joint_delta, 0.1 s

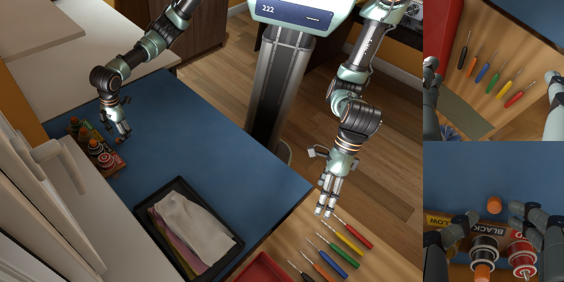R joints 12 33 79 32 -88 -85, 492 -465 44, 9 -2 -100, 19 98 0, 36, tips 0 -27 145, 12 26 146, -12 26 147. L joints 10 0 113 0 -99 0, 534 235 165, 40 0 -92, -92 0 -40, 126, tips 0 75 145, 12 -74 147, -12 -74 147. Torso joints 734. Base. Camera 1006 56 837, -61 -19 -77, -36 93 5

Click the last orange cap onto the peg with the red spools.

R499495489495510495499t500500500i500501500m500501500 Lt500500500i500501499m500501500 B500500500
